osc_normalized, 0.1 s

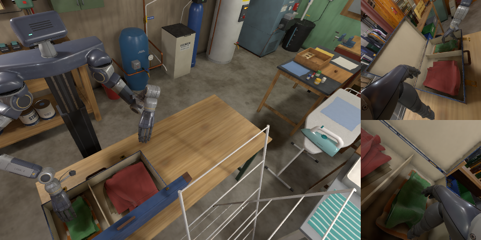R 473 -244 90, 0 0 -100, 100 -4 0, 96, tips 15 -12 123, 21 105 124, 4 106 125, -13 107 121, -28 104 102. L 454 249 382, 0 0 -100, -65 76 0, 96, tips 15 13 123, 21 -106 124, 4 -107 125, -12 -107 122, -28 -104 102. Base. Camera 1068 -73 1235, -49 47 -73, 62 78 9

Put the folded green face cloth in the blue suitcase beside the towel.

[-0.016, 0.009, 0.010, 0.001, 0.000, -0.032, -1.00, 0.000, 0.000, 0.000, 0.000, 0.000, 0.000, 0.000, 0.000, 0.000, 0.000, 0.000, 0.000, 0.000, 0.000, 0.000, 0.000, 0.000, 0.000, 0.000, 0.000, 0.000, -1.00, 0.000, 0.000, 0.000, 0.000, 0.000, 0.000, 0.000, 0.000, 0.000, 0.000, 0.000, 0.000, 0.000, 0.000, 0.000, 0.000, 0.000, 0.000]
